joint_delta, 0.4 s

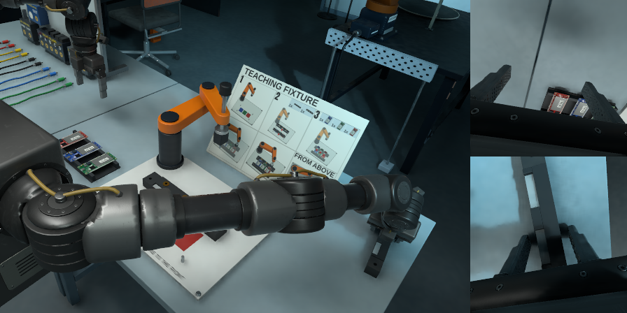R joints 88 40 -129 21 -34 39 -83, 720 -630 7, 50 5 -87, 9 -100 0, 58. L joints 114 42 -111 98 -84 17 144, 533 341 122, 0 0 -100, 0 -100 0, 110. Torso joints 680. Base. Camera -106 -649 758, 66 42 -62, 60 -79 10

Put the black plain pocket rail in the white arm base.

R501501503503497495500461 B500500500
